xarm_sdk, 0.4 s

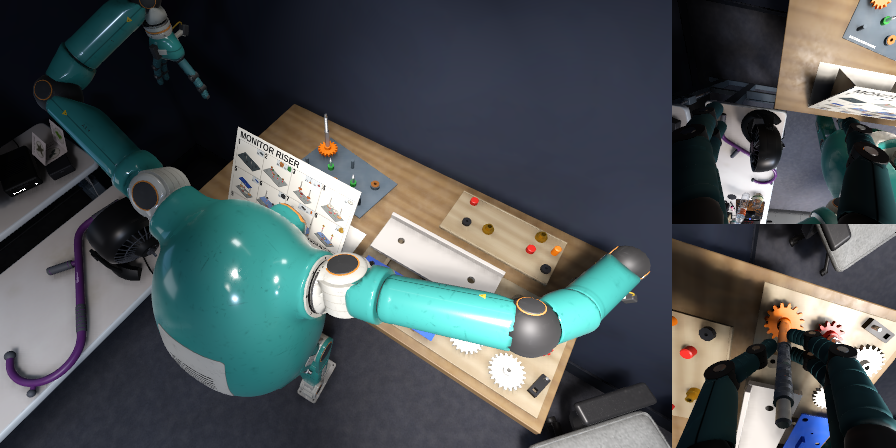R 335 -702 953, 1 0 -100, -98 -21 -1, 10, tips 0 -16 146, 12 11 147, -12 11 147. L 332 410 1216, -1 -1 -100, 0 -100 1, 126, tips 0 75 145, 12 -74 147, -12 -74 147. Base. Camera -222 -386 1876, 46 28 -84, 48 -88 -3
right.set_servo_cartesian([334.9, -701.6, 953.1, -179.7, -0.1, -77.7])
right.set_gripper_position(67)
right.move_thumb(0.0, -16.2, 146.0)
right.move_index(11.5, 11.1, 147.1)
right.move_middle(-11.5, 10.5, 146.7)
left.set_servo_cartesian([332.1, 409.8, 1215.8, 179.6, 0.5, -0.1])
left.set_gripper_position(850)
left.move_thumb(0.0, 75.1, 145.4)
left.move_index(11.5, -74.0, 146.6)
left.move_middle(-11.5, -74.0, 146.6)
base.move(0.0, 0.0, 0.0)

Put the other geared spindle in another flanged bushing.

right.set_servo_cartesian([334.7, -701.7, 953.1, -179.7, -0.1, -77.7])
right.set_gripper_position(0)
right.move_thumb(0.0, -4.9, 141.3)
right.move_index(11.5, 0.7, 143.6)
right.move_middle(-11.5, 1.4, 143.5)
left.set_servo_cartesian([332.0, 409.7, 1215.8, 179.6, 0.5, -0.1])
base.move(-0.1, 0.0, 0.0)
